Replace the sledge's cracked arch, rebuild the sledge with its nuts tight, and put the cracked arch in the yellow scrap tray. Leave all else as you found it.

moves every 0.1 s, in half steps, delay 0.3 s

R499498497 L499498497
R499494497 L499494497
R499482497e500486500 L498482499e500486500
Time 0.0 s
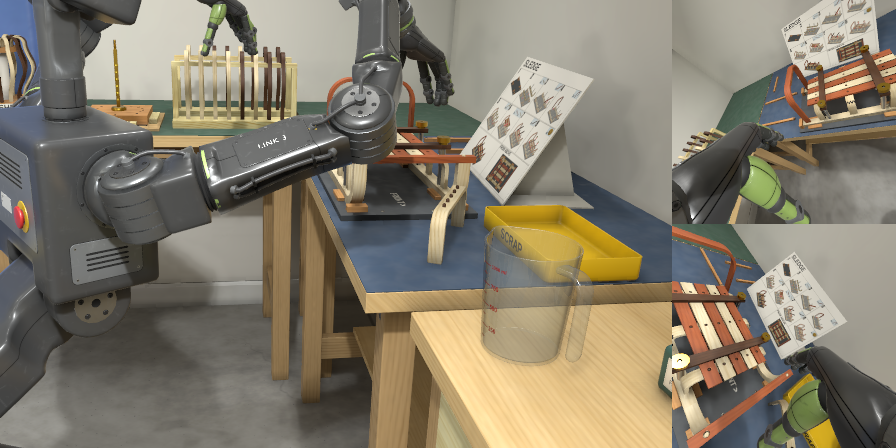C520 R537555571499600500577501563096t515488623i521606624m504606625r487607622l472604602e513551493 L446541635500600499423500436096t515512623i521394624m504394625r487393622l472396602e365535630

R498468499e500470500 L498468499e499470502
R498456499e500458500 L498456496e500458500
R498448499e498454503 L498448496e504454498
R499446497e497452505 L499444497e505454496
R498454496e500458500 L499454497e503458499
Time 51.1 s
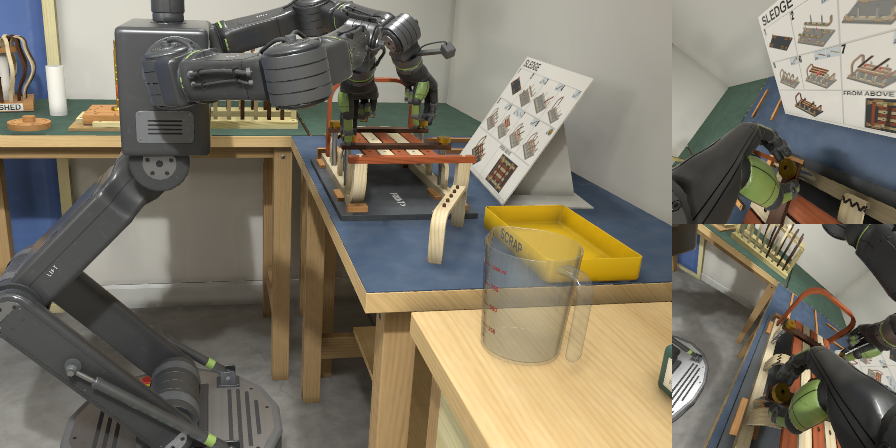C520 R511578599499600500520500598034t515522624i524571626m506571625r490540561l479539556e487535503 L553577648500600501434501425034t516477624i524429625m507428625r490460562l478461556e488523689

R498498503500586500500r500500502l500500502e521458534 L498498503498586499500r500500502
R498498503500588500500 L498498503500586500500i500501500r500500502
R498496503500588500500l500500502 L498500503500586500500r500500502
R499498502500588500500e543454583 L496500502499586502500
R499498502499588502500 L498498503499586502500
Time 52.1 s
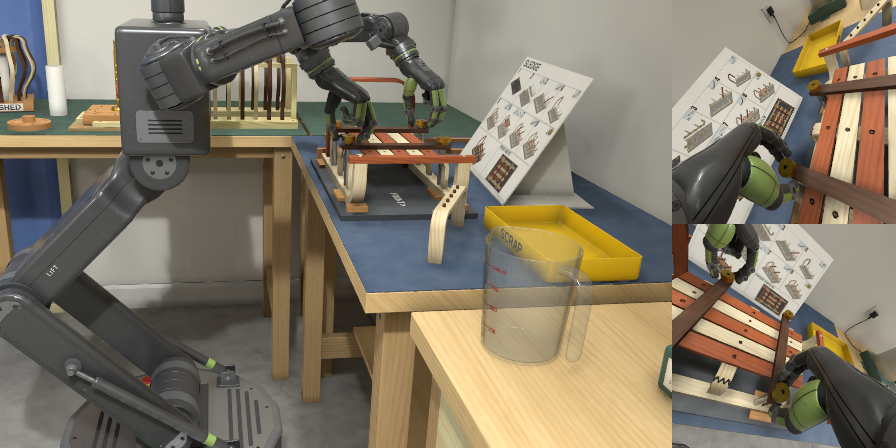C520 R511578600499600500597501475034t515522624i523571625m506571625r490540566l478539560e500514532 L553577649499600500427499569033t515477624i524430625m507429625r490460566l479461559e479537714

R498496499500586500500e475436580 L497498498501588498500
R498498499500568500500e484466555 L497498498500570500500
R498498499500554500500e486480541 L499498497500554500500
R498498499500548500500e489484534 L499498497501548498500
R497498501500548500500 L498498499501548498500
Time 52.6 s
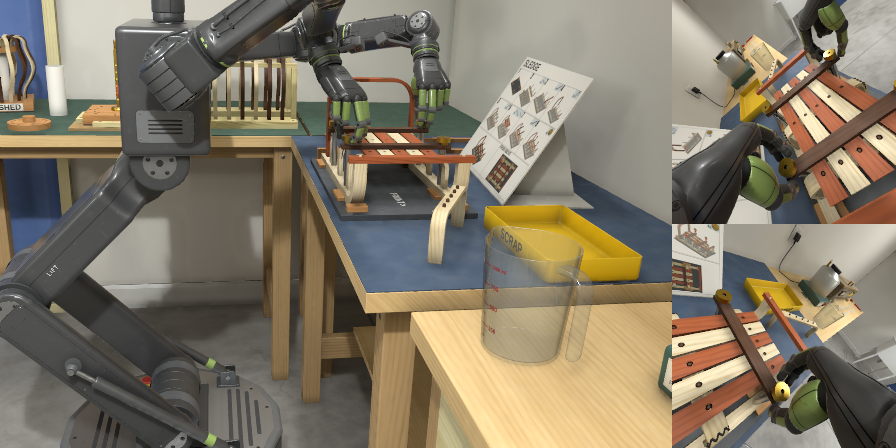C520 R511578601500600500551500414034t515522624i523571625m506571625r490540566l478539560e496498553 L553577649499600500497500600033t515477624i524430625m507429625r490460566l479461559e488541699

R497498501500536500500 L497496501501538498500
R498500499500516500500
R498498499500504500500
L496498502502500501500
hold
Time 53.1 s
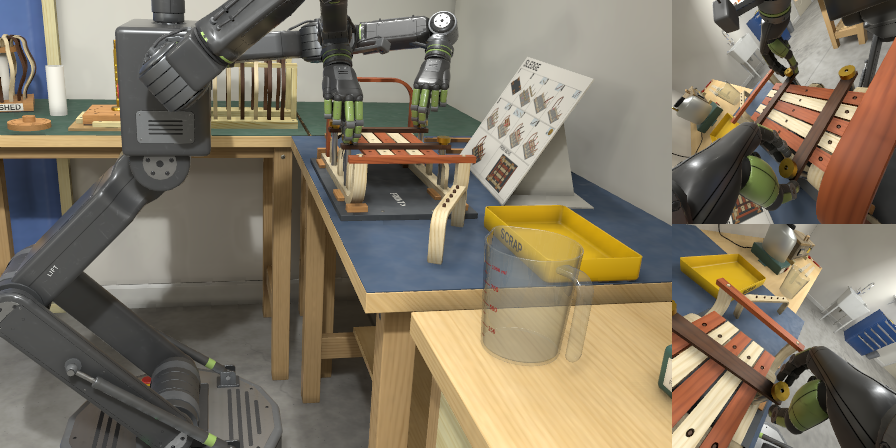C520 R511578600500600500518500402034t515522624i523571625m506571625r490540566l478539560e495496559 L554577649500600500532500595033t515477624i524430625m507429625r490460566l479461559e493538681

hold
hold
R498498499t500512500i500489500m500488500 L494498498t500488500i500510500m500512500
R499498497500498500500 L494498498500498500500
Rt500511500i500489500m500489500 Lt500489500i500511500m500511500
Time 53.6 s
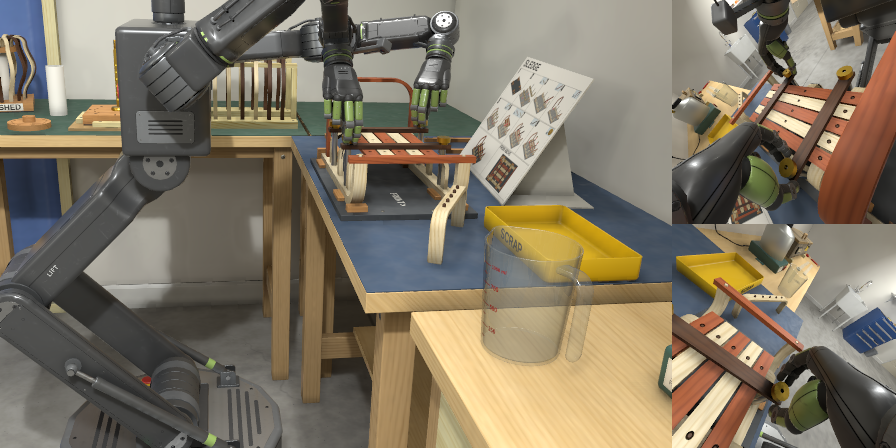C520 R511578600500600500518500402034t515522624i523571625m506571625r490540566l478539560e495496559 L554577649499600500532500595033t515477624i524430625m507429625r490460566l479461559e493538680

R497498501500494500500t501503498i500501499m500500498r500500499l501500499 L496500499500494500500t501498498i499499499m499500498
R497500501500474500500t501509496i499500498m500498497r500500497l501500497 L497500501501474498500t502492496i499501498m499502496r500500497l500500498
R497500501500454500500t501515494i499497497m500496496 L499500502499456497500t502486495i499502498m499504497
R497498501500446500500t500513496r500500497l501500497 L494498501498446499500i499504499m500504499r500500497l501500497
R497496498500446500500t500513497i499494499m500494498r500500497 L494496498498444499500i499507498m500505498r500500497e473504574
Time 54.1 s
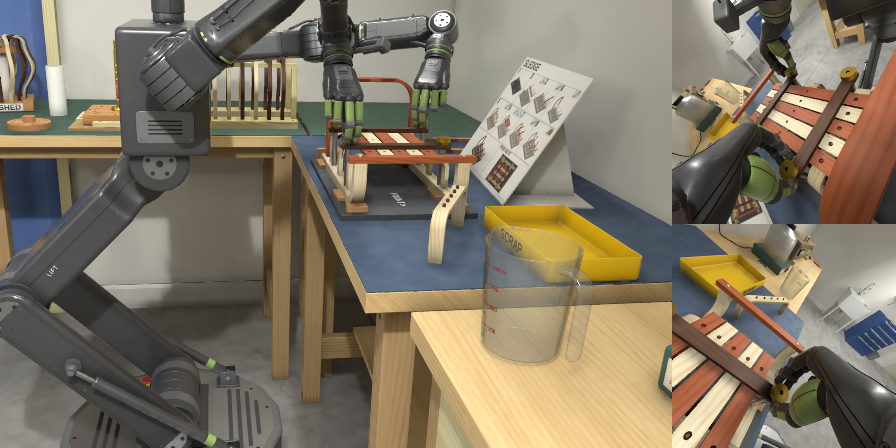C520 R511578600500600500527500404021t516528624i524565625m506564625r490540565l479539559e495496558 L554577649499600501524499597021t514472624i524435625m506436625r490460565l479461559e492539687

R497496498500434500500t499512497m500493498r500500497l500500498e490494462 L497498498500432500500m500506498r500500497l501499498e465488573
R498498499500418500500r500500497l500500498 L497498498500418500500r500500497l500500498
R497498498500410500500r500500497l500500498 L496498499498410499500t503488497r500500497l500500498e461468560
R497498498502412501500 L496498499498412499500
R498498499502418501500r500501498l500501498e487522413 L497498498500416500500r500499498l500499498
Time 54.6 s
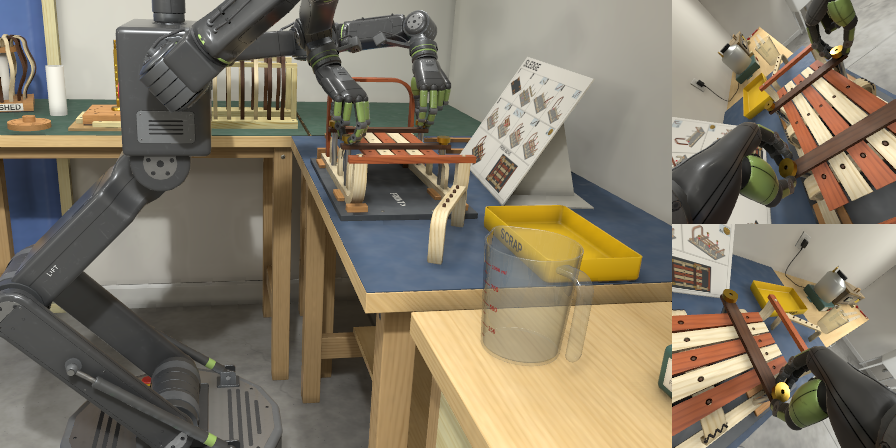C520 R511578600499600499572500430020t516530624i523565625m506565625r490540561l479539555e493495551 L553577649500600501471499596020t514470623i524435625m506436625r490460561l479460555e485540704

R498498499501418498500 L497498498500418500500
R497498498501418498500 L497498498500418500500
R497498498500418500500r499501499l500501499e477546409 L497498498500418500500m500506498r500499499l500499498e509472477
R498498499500418500500 L498498499500416500500
R498498499500418500500 L498498499500416500500
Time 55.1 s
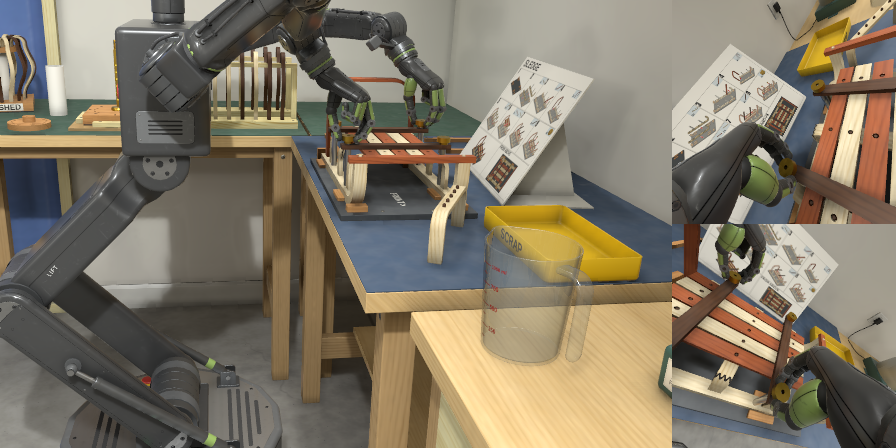C520 R511577600500600500599500511020t515530624i523564625m506565625r491541558l479540552e489503524 L553577649500600500408500539019t514470624i524435625m506435625r490459558l478459552e477527713

R498498499502418501500r500501499l500501499 L498498499503416499500r499499499
R497498501500420500500e482540456 L498498499502418501500
R499498502501424498500 L498498499502422501500
R499498502500424500500e509556480 L498498499502424501500
R499498502500424500500e524572490 L498498499502422501500
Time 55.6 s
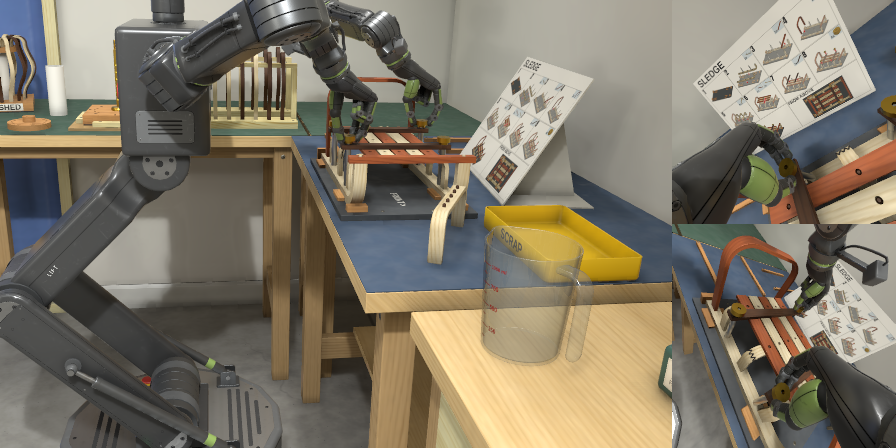C520 R511577600499600500564501577020t515530624i523564625m506565625r490542556l478542551e483515506 L553577649500600499407500464019t514470624i524435625m506436625r490458556l478459551e483522702

R499500502500418500500e535580505 L500498500502416501500
R499498502501412498500e544582521 L500498500502412501500
R499498502501410498500e548570536 L497498501502412501500
R499500502500414500500 L497498501502414501500
R499500502498416499500 L497498501500418500500
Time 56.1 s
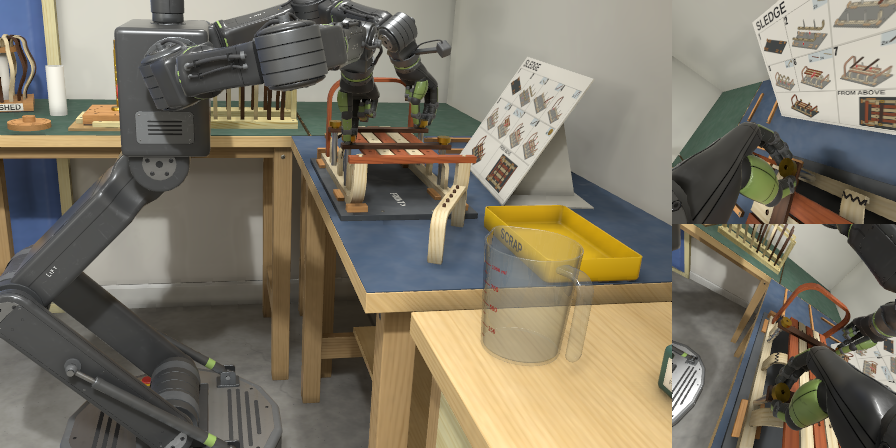C520 R511577600499600500503500600020t515529624i523564625m506564625r490542556l478542551e487529504 L553577649500600500450500414020t514470624i524435625m506436625r490458556l478459551e488522686

R498498503498442499500 L496498499500444500500
R498498503500476500500 L494498501500476500500
Rt498513496m500494498r500501500
hold
hold
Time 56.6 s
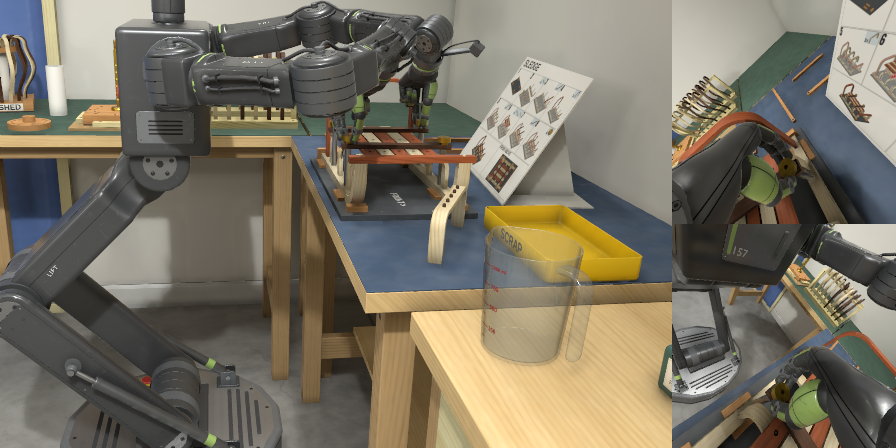C520 R511577600498600500441499581020t516529624i523564625m506564625r490542556l478542551e498540515 L553577648500600500513500401019t514470624i524435625m506436625r490458556l478459551e492529665

hold
hold
L498500503
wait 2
Rt500511497i500496499m500495498 L499498504t503490498m500504499r500499500
R498498503500508500500t500505499i500498500m500498500 L499498504500508500500t501496499i499503499m500502499
R498498503498536499500t500499500i500501500m500501500 L498500503500536500500t500501500i500499500m500499500r500501500
R498500503498566499500t500497500i499503500m500503500 L498500503500566500500t500502500i500497500m500497500r500501500
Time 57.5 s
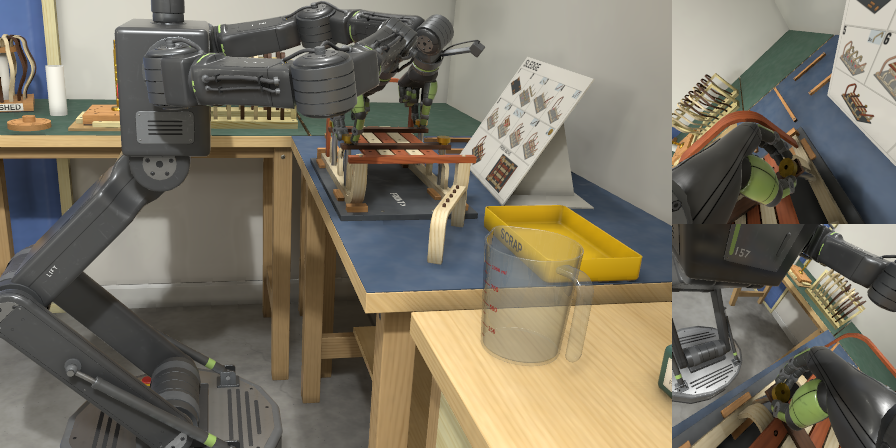C520 R511577600499600500441499581020t515529624i523564625m506565625r490543556l478542551e498540515 L553577648500600500513500401020t514470624i524435625m506436625r490458556l478459551e492529664

R496500502500580500500t500496500i499505500m500504500 L496498502500580500500t500504500i500495500m500495500
R497498501501584498500t500495500i500506500m500505500r500500503l500499503e457472456 L496496502500584500500i500497500
R497496501500586500500i501503500m500503500r500499504 L496496502500586500500i500499500
R496496502500586500500r500498507l501498506 L496498502500586500500i500501500
R496498502500586500500t501500500l500499503 L496498502499584502500t500501500m500499500r500501502l500501501
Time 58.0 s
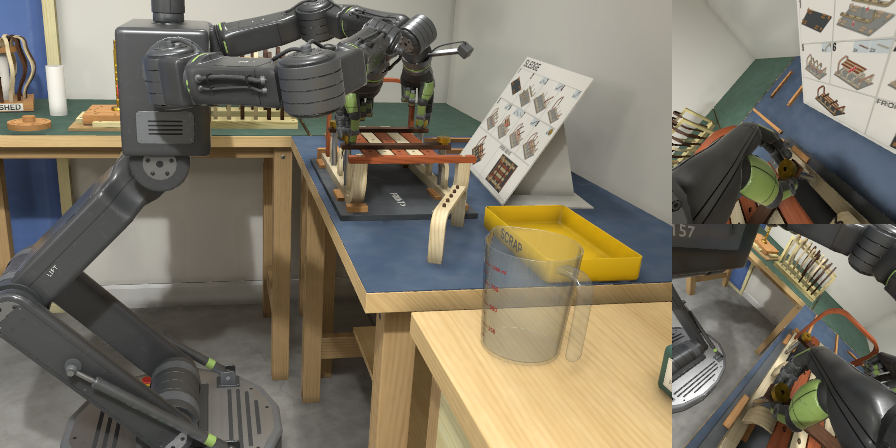C520 R511578600499600500487500599028t514525624i523568625m506569626r490543556l478542551e490537506 L554577649500600501464501407028t515474624i524431625m506432625r490458556l478459551e490524682

R497498501500586500500r500501503l500500503e498472506 L498498503499584502500i500499500r500502503l501502505
R497498501500586500500r500500502l500500502e510460524 L498498503498586499500t500502500m500499500r500501506l500501504
R498496503500588500500 L496498502498586499500i500498501r500500504l500501503
R498496503500588500500e535454558 L496498502500586500500r500500502l501501504
R498498503500588500500r500499501l501500501 L498500503500586500500r500500502l501501504
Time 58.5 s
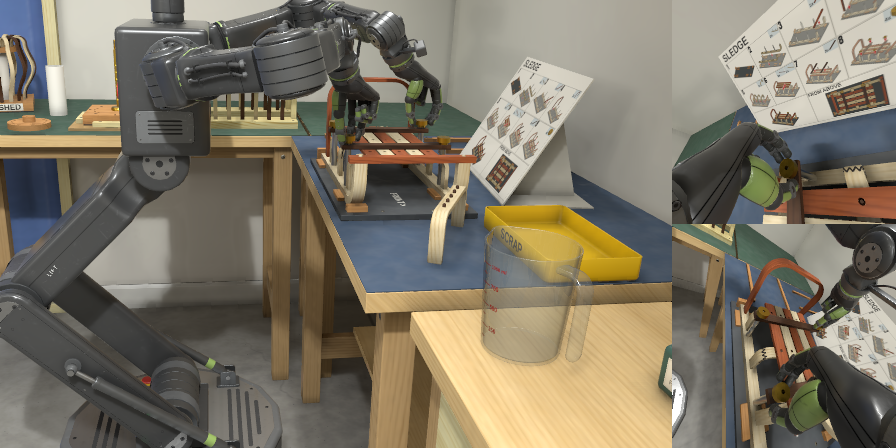C520 R511578600499600500555501583033t515523624i524570625m506571625r490541563l478540557e487531503 L553577649500600501411500455030t514476624i524431625m506430625r490460558l478460553e485524699

R499498502500588500500 L499498502499586502500r500500502
R499498502500586500500l500499501e539458592 L499498502499584502500r500500502
R499498502499586502500l500499501 L499498502500584500500r500500502
R498498503499586502500e525462595 L499498502498584499500m500499501r500500502l500500501
R496498502499586502500e503440594 L499498502500586500500e523528474
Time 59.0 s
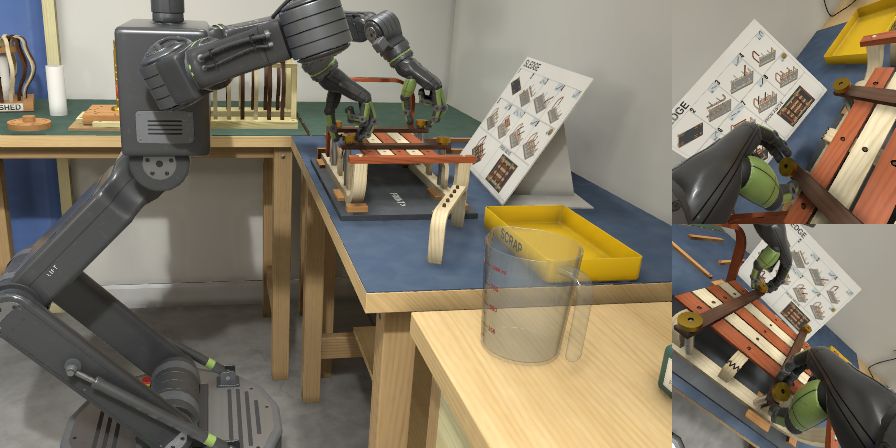C520 R511577600499600501600501508032t515523624i524570625m506571625r490540566l479540559e498517524 L553577649499600501409499541033t514477624i524429626m506430625r490460564l479461559e478533714

R497498501497590501500e485426592 L500498500501590498500
R497498501497592501500e472424590 L498496499501594498500
R498498499500578500500e477450569 L497498498500582500500
R500496500501560498500e487474544 L498498496498562499500
R498498499500550500500e490480536 L499498497500550500500
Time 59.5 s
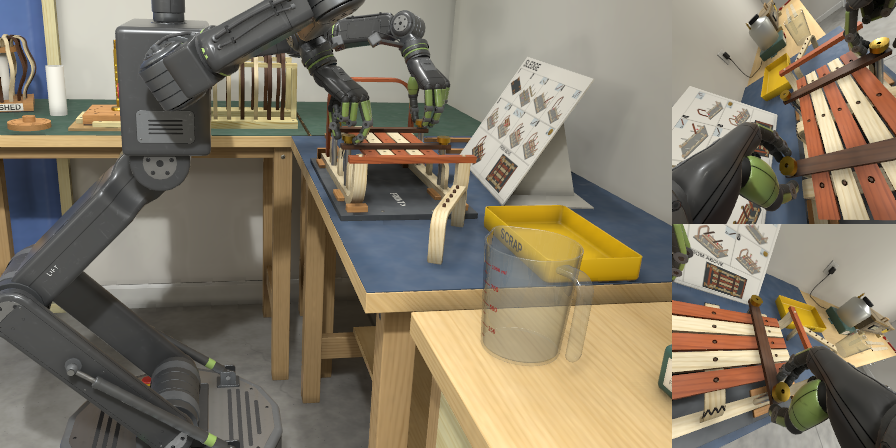C520 R510578600499600500573500432032t515523624i524570625m506571625r490540566l479539560e497501549 L553577650500600501468499595033t514477624i524429626m506429626r490460566l478461560e485541705

R498498499500548500500 L498498499503548499500
R498498499500546500500 L498496499501546498500
R498500499500530500500 L497498501501530498500
hold
hold
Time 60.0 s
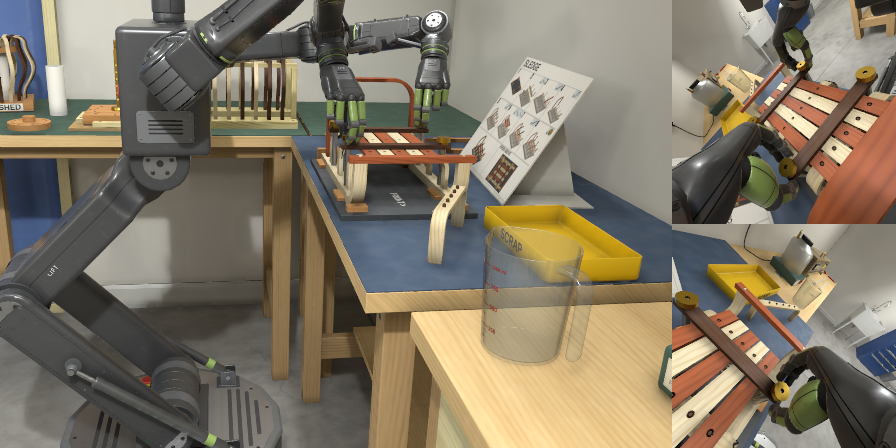C520 R511577601500600500531500405032t515523624i524570625m506571625r490540566l479539560e495496558 L553577650499600500519500598033t514477624i524429626m506429626r490460566l478461560e491540689

L494498501500500500500
hold
Rt500504500i500496500m500495500 Lt501496501i500506500m500506500
Rt500512500i500488500m500488500 L497498498t501489501i500513500m500513500
R498498499500498500500i500488500m500488500 L497498498500498500500t500489500m500512499
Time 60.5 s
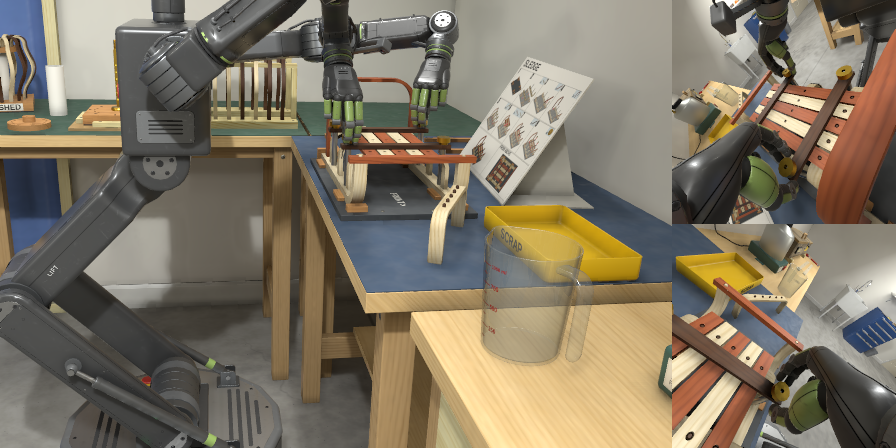C520 R511577601500600500518500402032t515523624i524570625m506571625r490540566l479539560e495497559 L553577650500600500532500595033t514477624i524429626m506429626r490460566l478461560e493538681

Rt500499500i499500500m500500499 L496498499t500499499i500502499m500502498
R497498501500494500500t501505497i499500498m500500497r500500499l500500499 L496500502500494500500t500494497i499501498m500502497r500500499l501499499
R496498502500476500500t501511496i498497498m500497497r500500497l501500497e495494494 L498500503500476500500t501488496i499503498m500504497r500500497l501500497
R497498501500458500500t501512496i499495498m500495498 L498498503500456500500t502486496i499506498m499506498l501500497
R497496501500448500500t500512497i499493498m500494498r500500497l501501497 L494496501500448500500t502488497m499507498r500500497
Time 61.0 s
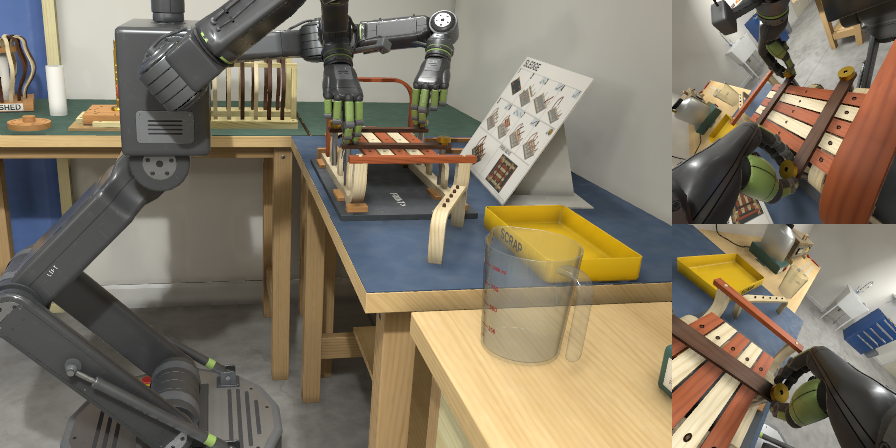C520 R511577600500600500519500402021t515528625i525564626m506564627r490540566l479539560e495497559 L553576649500600500532500595021t515473625i524437626m506436626r490460566l478461560e493538682

R497496501500444500500i499492498r500500497 L494496501500444500500t502488497i499507498m500508497r500500497l501500497e470504576
R497498501500434500500r500500497l500500498 L497496501501434498500r500500497e462490576
R498498499500420500500r500500497l500500498 L497496501501418498500m500508497r500500497l500500498
R497496501500412500500i499493498r500500497l500500498e489506427 L496498502498408499500r500499497l500500498e460470565
R496496499502412501500 L497498501498410499500
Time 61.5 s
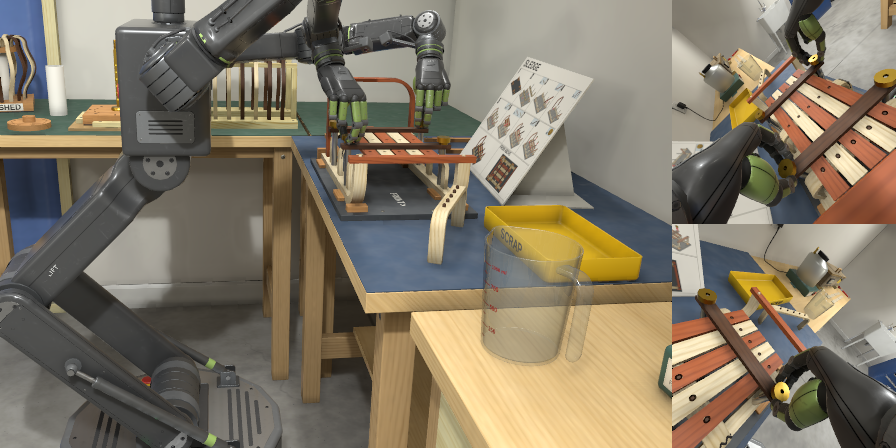C520 R511578600500600500559500419020t516530624i524566625m506564625r491540561l479540555e494495552 L553577649499600501488499599020t515470624i524436625m506435625r490460561l479461555e486540704

R496498499502416501500r499501498l500501498e487520413 L497498501498416499500r500499498l500499498
R498498499501418498500 L497498501500416500500
R498498499501418498500 L497498501500416500500
R498498499500418500500r500502499l500501499 L497498501501416498500r499499499l500499499e508472478
R496498499500416500500 L497498501501414498500
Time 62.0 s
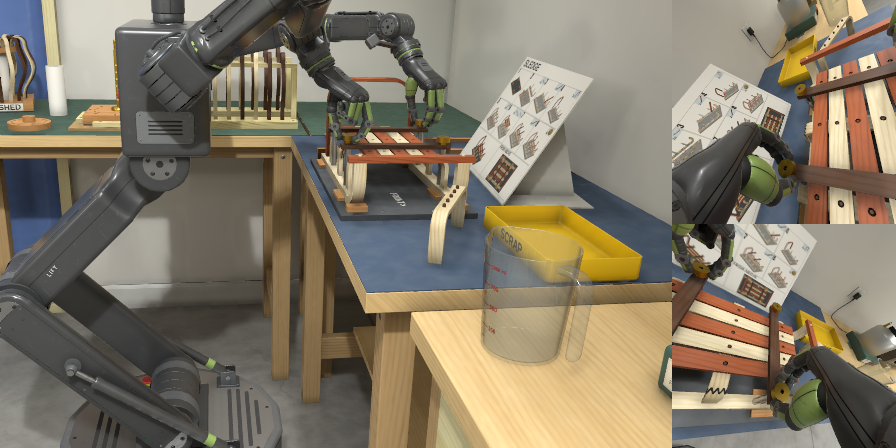C520 R511577600499600500599501487020t516530624i524565625m506564625r490540557l479540552e490500530 L553577649499600500420499560020t515470624i524437625m507435625r490459558l479460552e478529714

R497498501500416500500e472548425 L497498501500416500500
R497498501500418500500 L497498501500418500500r500498499l500499499
R497498501500420500500 L497498501500420500500
R497498501500422500500 L497498501500422500500
R499498502501424498500e506550480 L497498501500424500500
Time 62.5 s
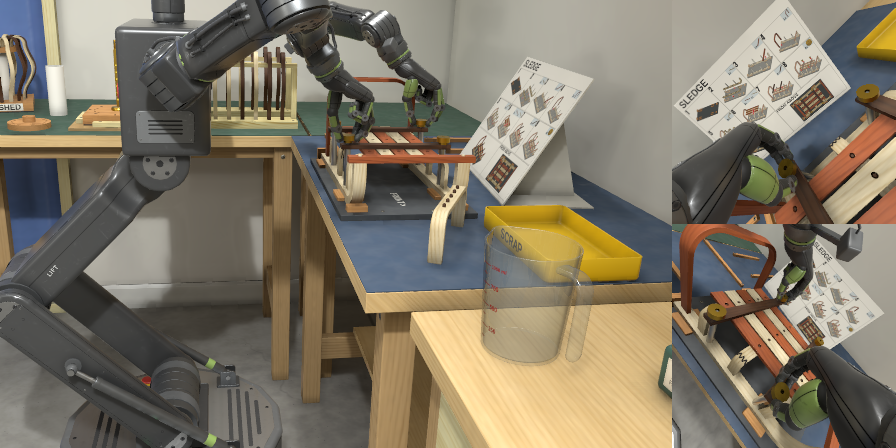C520 R511577600499600500579501561020t516530624i524565625m506564625r490542556l478542551e484513508 L553577649500600500401500486020t515470624i524437625m507435625r490458556l478459551e481522705

R499498502501424498500e521568490 L497498501500424500500
R500498500500418500500e535580505 L497498501500418500500
R498498499500414500500t499512497m500495499r500501499e542578519 L497498501500414500500
R497498501500412500500e547562534 L497498501500414500500
R497498501501414498500 L497498501500416500500
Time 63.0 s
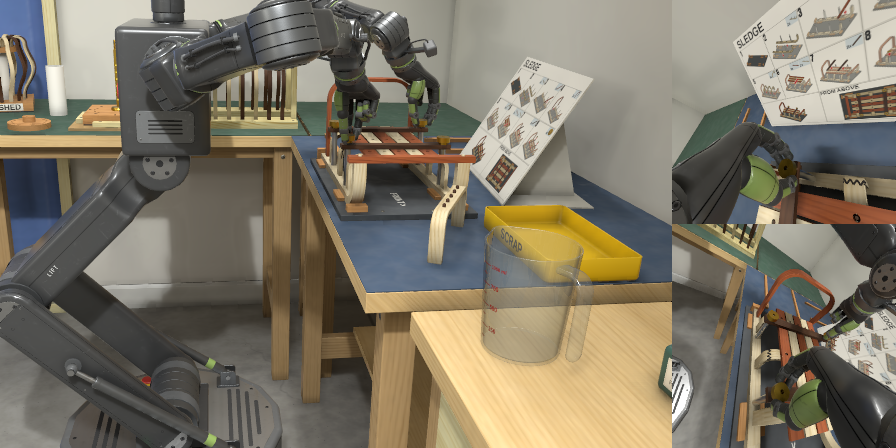C520 R511577600499600500527500596020t516530624i524565625m506564625r490542556l478542551e485524504 L553577649500600500431500428020t515470624i524437625m507435625r490457556l478458550e487521691

R497498501501416498500 L497498501500418500500
R497498501500442500500 L497498501500446500500
L496498499500478500500
R496498502498496499500
hold
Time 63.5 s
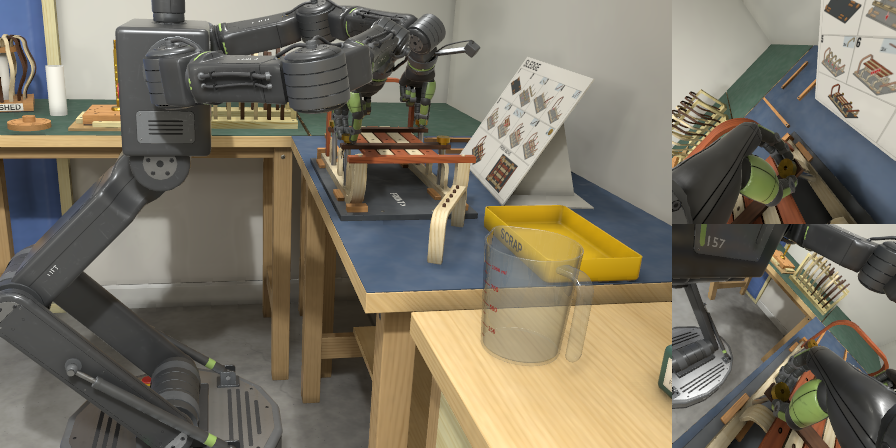C520 R511577600499600500445499583020t514530624i524566625m506565625r490543556l478542551e498539514 L553577649500600500509500400019t515470624i524437625m507435625r490457556l478458550e492529665

Rt501510497i499494498 L497498501t501490497i498506498m499506498
Rt500504499i500498499m500498499 Lt500496499i499503499m500503499
R497498501500504500500t500499500i500501500m500501500 L497498501500506500500t500501500i500499500m500499500
R497498501500530500500t500498500i500503500m500503500 L497498501500532500500t500503500i501497500m500497500
R497498501498562499500t500496500i500505500m500505500e468488459 L497498501500564500500t500505500i500496500m500496500
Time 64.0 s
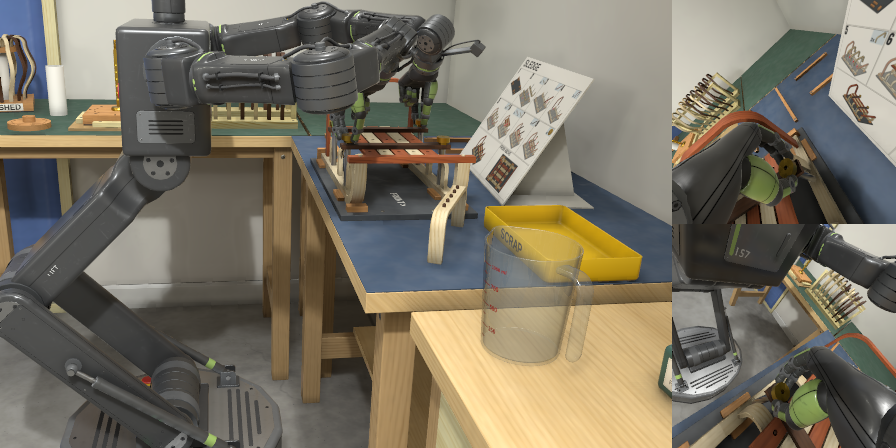C520 R511577600499600500441499580020t514530624i524565625m506565625r490543556l478542551e498539515 L553577649500600500514500401020t516470624i524436625m506435625r490457556l478458550e492529664

R496498502498580499500t500496500 L496496502500582500500t499505500i500495500m500495500r500502504l500501503
R496498502501586498500i500501500m500503500r500500501l500500501e457476456 L497496505498588499500i499496500m500497500r500501503
R496498502501590498500t501498500r500498504l500500503 L498498503497590501500m500499500r500502507l501502506
R496496502500588500500t501498500i500500501r500497505l500499503e470468477 L498500503499588502500t500501500r500500504l501501503
R498496503502584501500i500501500r500498506l501498505 L498498503500584500500r500500504e477510579
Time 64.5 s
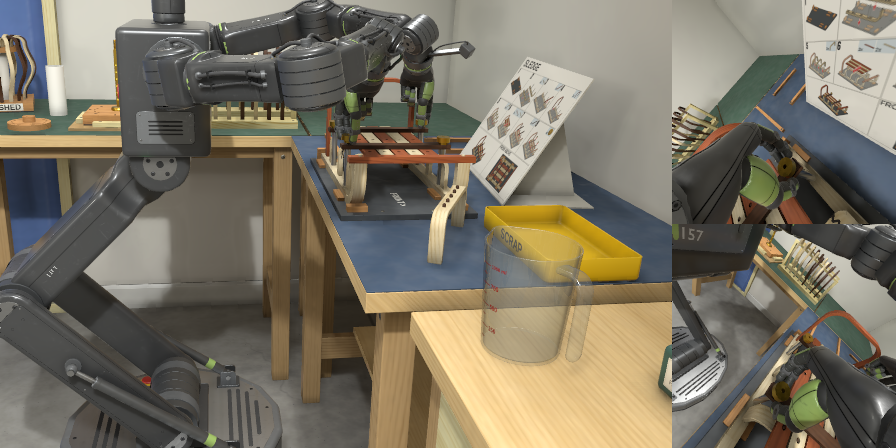C520 R511577600499600499483501599030t514525624i524571625m506570625r490543556l478542551e490535506 L553577648500600501467501406031t515476624i524430625m506429625r490458558l478459552e490524681

R499498502500584500500l500499503 L498496503498582499500r500500502l500500502
R496498502500586500500l500500503 L499498502498584499500r500500502
R498498503500586500500r500500502l500500502e520454538 L498498503500584500500e471516563
R499498502500590500500r500500502 L498498503500586500500r500501501l501500502
R499496502500594500500r500500502 L498496503500590500500r500501501
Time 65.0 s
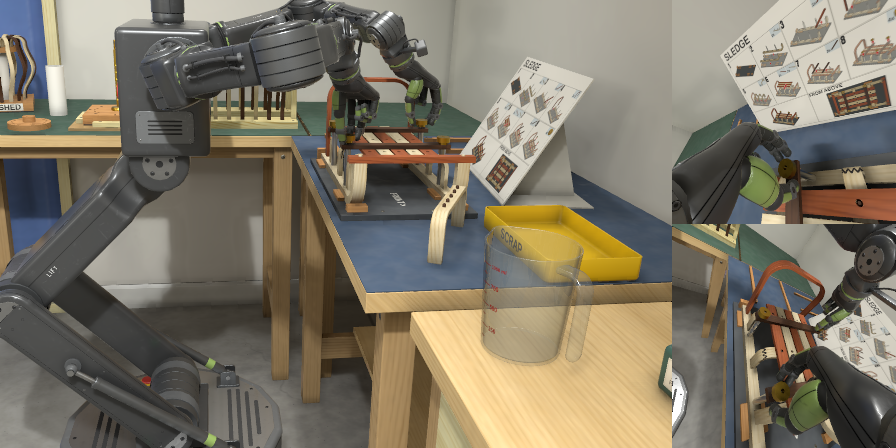C520 R511577600499600500560501580033t515523624i524571625m506571625r490540563l478540557e487527505 L553576649500600500408500460033t515477624i524429625m506429625r490459564l478460557e483526703

R498496503500594500500r500500502l501500501e544448591 L498498503500592500500r500501501
R498498503500590500500 L499500502499590502500
R499498502499588502500l500499501 L499500502499588502500
R499498502499586502500l500499501e525470595 L499498502498586499500
R497498501499586502500e514466590 L500496500499586497500e525552471
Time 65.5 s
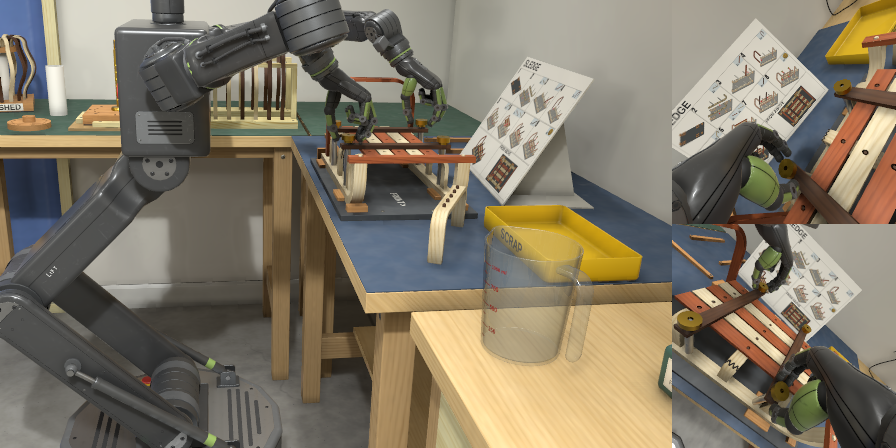C520 R511577600500600501600500508033t515523624i524571625m506571625r490540566l479540559e496514525 L553576649500600501409499541033t515477624i524429625m506429625r490460566l479461559e478533714

R497498501499588502500e494446590 L498498499501588498500e536554447
R497498501500594500500e474428591 L498500499500594500500
R497498501498584499500e478450575 L497498498500586500500
R498496499500548500500 L497496498501550498500
L498496499501516498500
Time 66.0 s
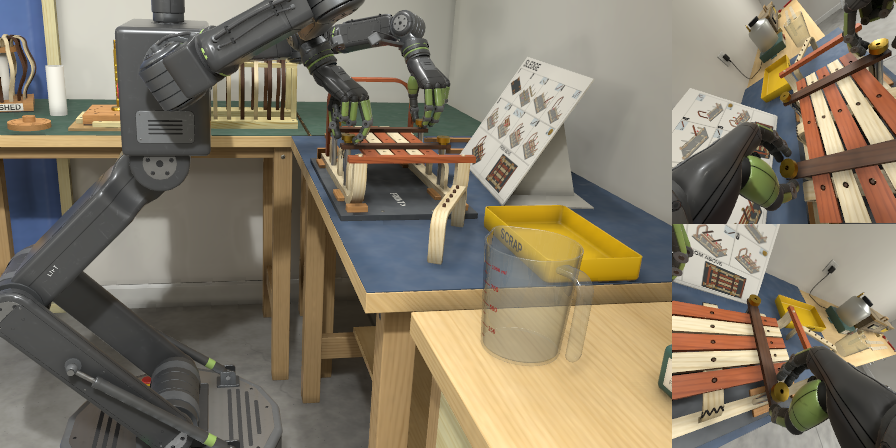C520 R511577600499600500573501432033t515523624i524571625m506571625r490540566l479539560e497500549 L553577650499600500469500595033t515477624i524429625m506429625r490460566l479461559e486545704

R498498499500502500500
hold
hold
L497500501
Rt500501501i500499501m500497500 Lt500499500i500502500m500503500
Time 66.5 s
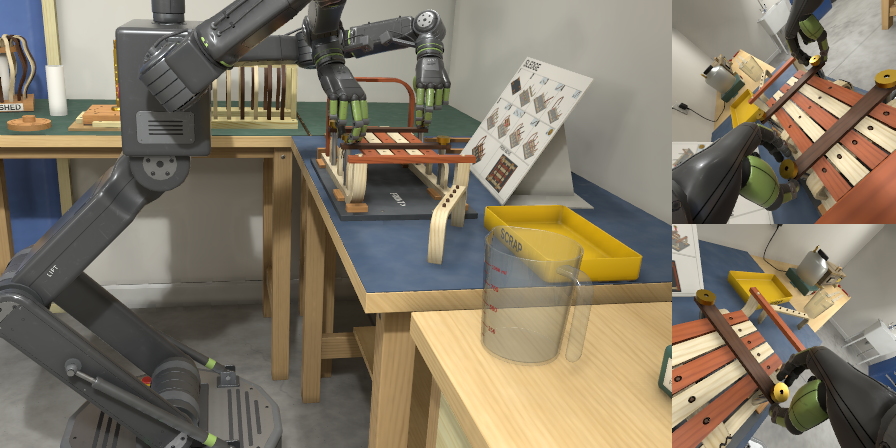C520 R511577600500600500549500413033t515523624i524571625m506571625r490540566l479539560e496498554 L553576649500600500500500600033t515477624i524429625m506429625r490460566l479461559e489544697

R498500499500498500500t500511501i500489501m500488500 Lt500489500i500512500m500512500
Rt500512500i500488500m500488500 L497498501500498500500m500512500
R498498499500498500500t500503499i499498499m500499499 Lt500490501i500506500m500506500
R497498501500496500500t501505497i499499498m500499497r500500499l500500499 L499500502500496500500t500497499i499502499m500503498
R497498501500468500500t501512496i499496498m500496497r500500497l501500497 L498500503500468500500t501492497i499504498m500505497r500500498l500500498
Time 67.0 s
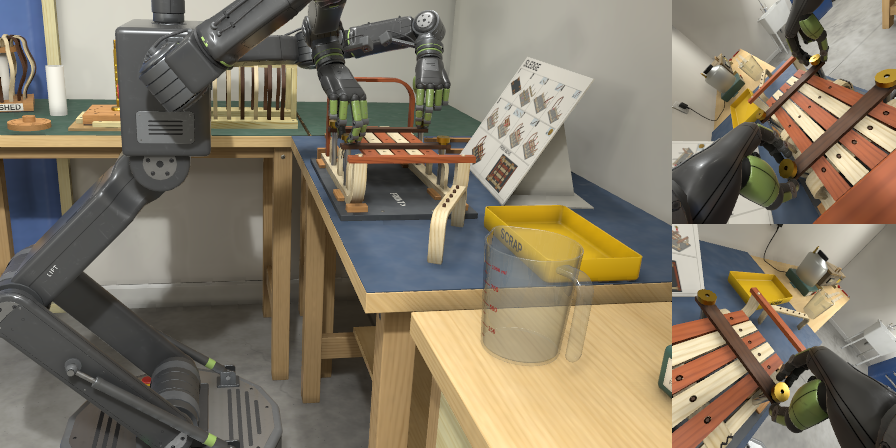C520 R511577601500600500549500413022t515528625i524566626m506565626r490540566l479539560e496498554 L553577649500600500499500600022t515472624i524435626m506435626r490460566l479461559e488544698

R498498499500430500500t501514496i499494498m500494498 L498500503502430501500t501487495i499507497m499508496r500500497
R498496499501410498500r500500497l501501497e489502434 L496500502501410498500t501486496r500500497l501500497
R498498499501408498500i499493498r500500497l501500497 L497498501501406498500t501488496m499509496r500500497
R497498501500410500500r500500497l500500498 L497498501500408500500r500500497l501500498
R497498501502410501500r500500497l500500498e481530404 L500498500498408499500r500500497l500500498e483466522
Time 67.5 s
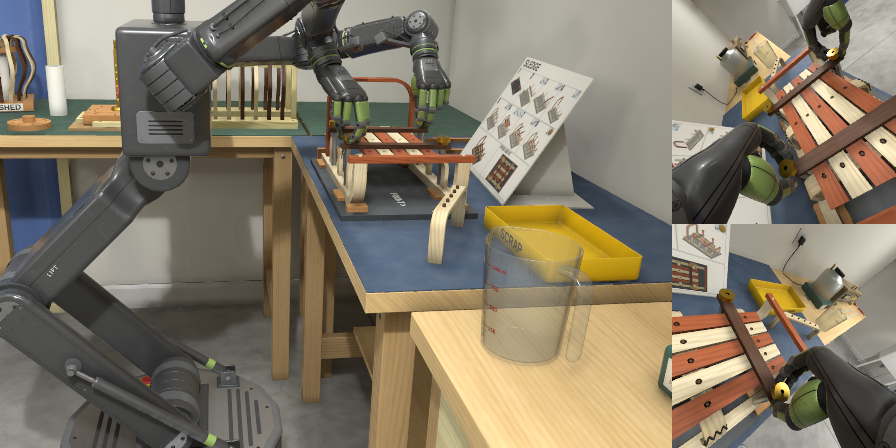C520 R511577600499600500576500435020t515530624i524565625m506564625r490540564l479539557e495499545 L553577650499600501465499594020t515470624i524436625m506435626r490460564l479461558e483545709

R498498499502410501500 L497498501498410499500m500508497r500500497l500500498e493472507
R497498498500408500500m499494498r500501497l500501498 L497498501500408500500
R496498499500406500500 L497498501500404500500r500499498l500499498
R497498501501408498500e466556419 L497498501501406498500
R498498499501414498500m500494498r499501499l500501499 L497498501501414498500
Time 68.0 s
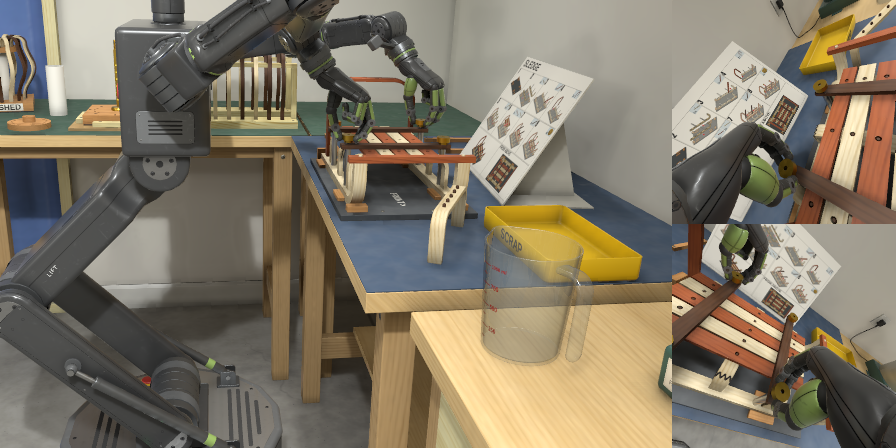C520 R511577600499600500599501516020t515530624i524565625m506564625r491540559l479539554e490508519 L553577649500600500406499535019t516471624i524437625m506436625r490460559l479460554e480538713

R498498499500422500500 L497498501500422500500r499499498l500499498
R499498502500424500500 L497498501500422500500
R499498502500424500500r500501499l500501499 L497498501500422500500e528490432
R499498502500422500500e519554496 L497498501500424500500t500487497r500498499
R499498502500416500500e536574508 L497500501500418500500e521484420
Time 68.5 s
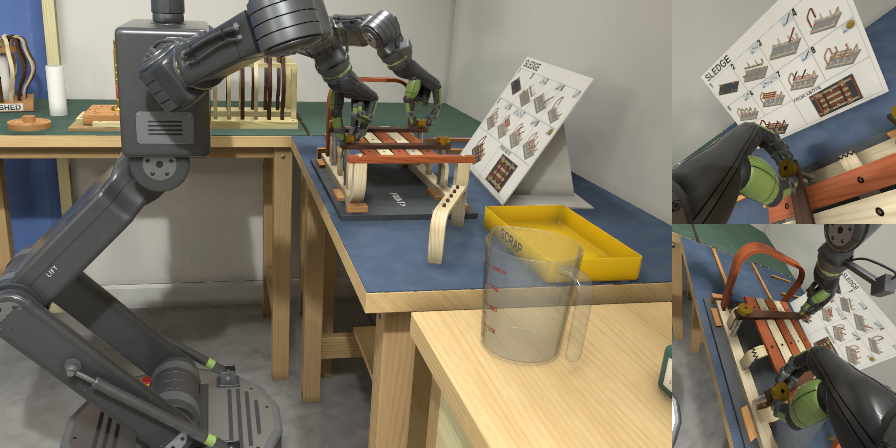C520 R511577600499600500557501582020t515530624i524565625m506564625r490541557l478541552e483520504 L553577649500600501410500455020t516471624i524437625m506436625r490459557l478459551e487534699

R497500501500408500500 L498500499500410500500e516468406
R497500501500410500500 L497498501500412500500e511468403
R499498502500414500500 L499498502500414500500
R499498502501420498500 L499500502500422500500e504510406
R497498501501450498500 L497500501500454500500
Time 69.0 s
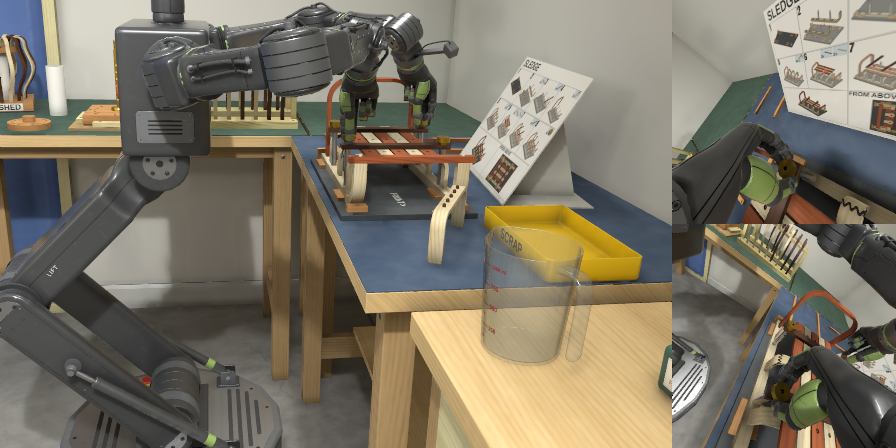C520 R511577600499600500483500599020t515530624i524565625m506564625r490542556l478542551e492533508 L553577649500600501468500405019t515471624i524437625m506436625r490457556l478459551e492528677

L497498501499484497500
R496498502
hold
hold
hold
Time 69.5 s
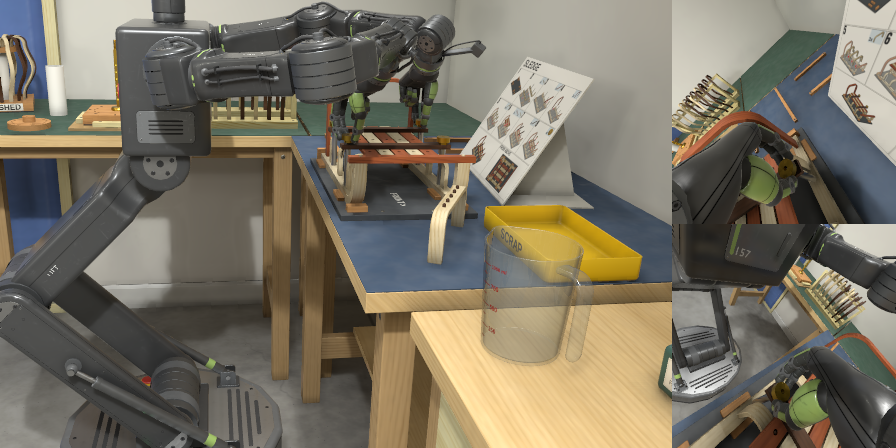C520 R511577600499600500440499580020t514530624i524565625m506564625r490542556l478542551e497535515 L553577649500600500514500401019t515471624i524437625m506436625r490457556l478459551e492529664

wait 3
R496492502 L497492501
R496486502 L497486501
R496482502 L497484501
R499484502 L496484502500500500500e497488491
R499488502 L496488502
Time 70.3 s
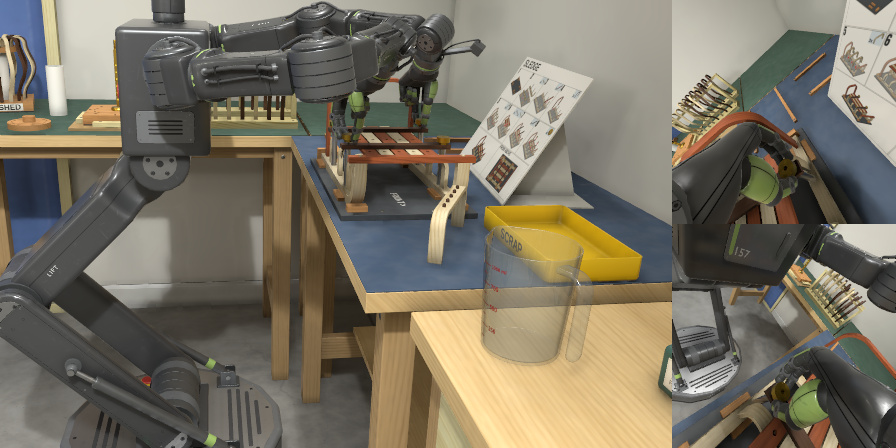C520 R511577600499600500441500581020t514530624i524565625m506564625r490542556l478542551e497535515 L554576649500600500513500401019t515471624i524437625m506436625r490457556l478459551e492529664

hold
hold
hold
hold
R500472486500508500500 L501466513500504500500
R507448466500518500500 L509436526500512500500
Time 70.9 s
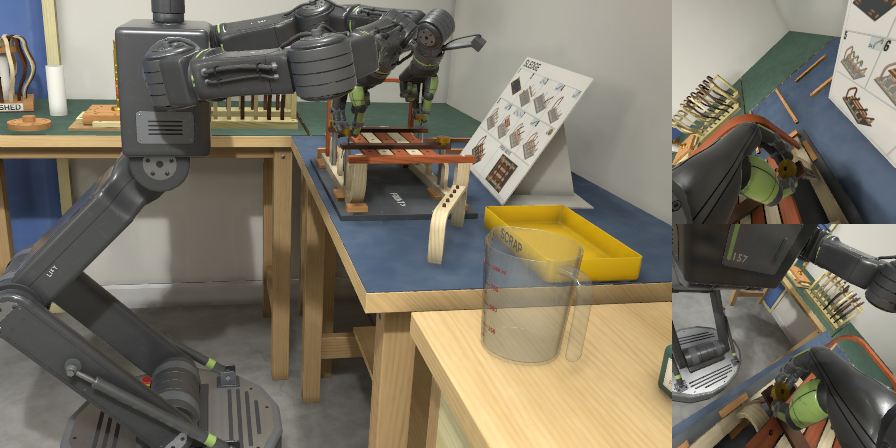C520 R511574600499600500441500581020t514530624i524565625m506564625r490542556l478542551e497534515 L554574649500600500513500401020t515471624i524437625m506436625r490457556l478459551e492527663

R513458439501532498500 L521432551500522500500
R519486416500544500500 L533452576500532500500
R524502405500550500500 L535486594498536499500
R526510406500550500500 L527520601498534499500e495512599
R525516410498550499500 L517546602499532502500e490528602
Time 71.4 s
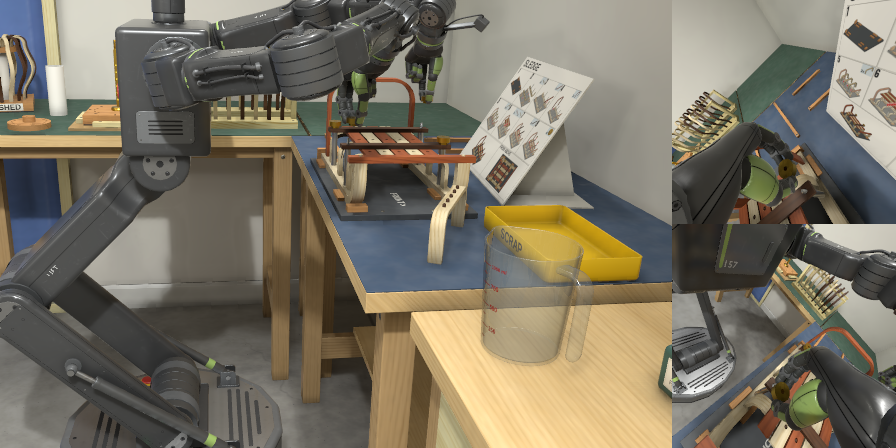C520 R514567587499600501461499592020t514530624i524565625m506564625r490542556l478542551e488534504 L559562659499600500497500400020t515471624i524437625m506436625r490457556l478459551e490521669

R524520412498552499500 L511558597500532500500
R522530415499554497500 L506564594498530499500
R519542423499554497500 L503566592498528499500
R519562438501554498500 L503570592498528499500
R517578454498552499500 L504572590500528500500
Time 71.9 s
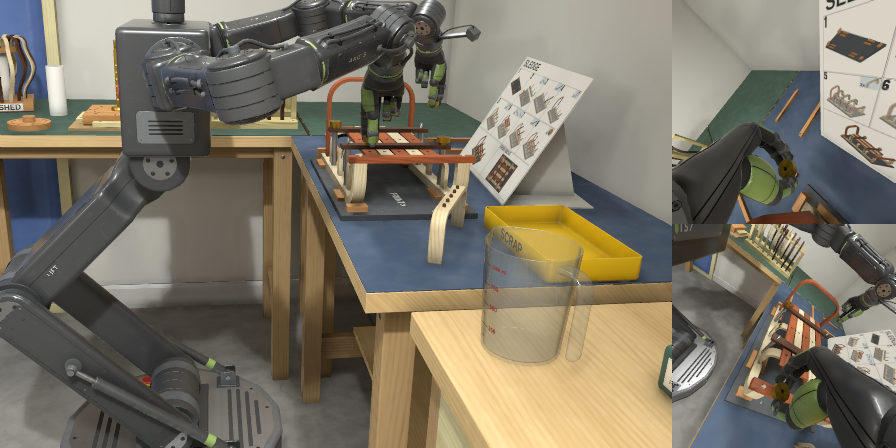C520 R522573562501600501509499600020t514530624i524565625m506564625r490542556l478542551e467540488 L564574685499600499467499406020t515471624i524437625m506436625r490457556l478459551e487527696

R514588466498546499500 L504576583499526502500e478536550
R511590474499540497500 L505580571500522500500e481536538
R506580485499528497500 L503570546498514499500
R500564493500514500500 L499560523500506500500
R498546499500504500500 L497544508501502498500
